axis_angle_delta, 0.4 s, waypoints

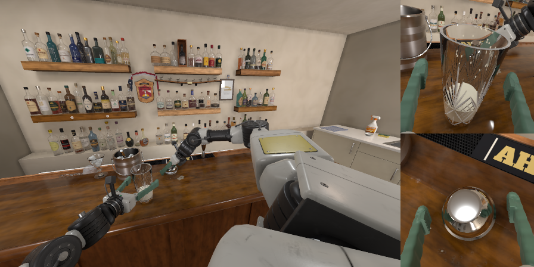R 657 -629 27, 63 -9 -77, -14 -99 0, 124. L 602 -385 107, 35 -92 -17, -93 -36 0, 124. Camera 117 -81 518, 48 -82 -33, -86 -50 0

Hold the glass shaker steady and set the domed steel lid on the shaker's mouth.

right position: 0.2 0.0 -0.1; rotation: -0.14 -0.85 0.51 0.6
left position: 0.0 -0.3 -0.1; rotation: 0.41 -0.14 0.90 0.2
